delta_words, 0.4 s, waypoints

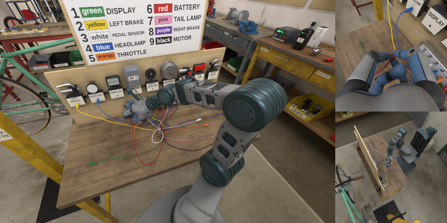R -186 480 474, -73 65 21, 61 49 62, 3, tips 0 -12 158, 22 0 157, 0 11 156, 23 0 98. Base. Head -27 43. Camera 671, 0 69 73, 100 0 0

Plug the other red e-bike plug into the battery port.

R right 40 up 19 away 87 tipnear 2 cw 23 tipleft 14 close 2t500501499i499500500m500498499r500500500 B500500500 E501500
